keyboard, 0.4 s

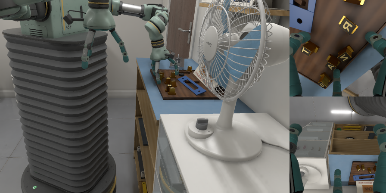R -132 192 712, 0 100 0, 37 0 93, 142, tips 0 -82 147, 71 41 147, -71 41 147. L 111 361 1065, 25 97 3, -37 12 -92, 116, tips 0 67 146, 57 -33 146, -56 -35 146. Base. Camera 391, 2 41 91, 100 -5 0

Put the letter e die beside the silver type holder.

R> d1 L> a34 s4 z2 thumb 0 1 1 middle -1 0 0
